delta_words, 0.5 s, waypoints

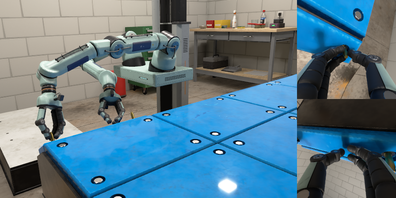R -186 446 1203, 16 56 -82, 92 22 33, 6, tips 0 -16 177, 15 11 175, -15 14 178. L -420 436 1025, 11 85 -52, -47 -42 -78, 5, tips 0 14 177, 15 -15 179, -15 -12 178. Camera 483, -1 28 96, 100 3 0

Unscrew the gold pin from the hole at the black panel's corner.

R right 9 down 14 near 2 ccw 1 tipright 1 open 22t500500500i500545509m500500500 L right 1 down 2 ccw 3 tipleft 2 close 4t500477489i500518491m500516493
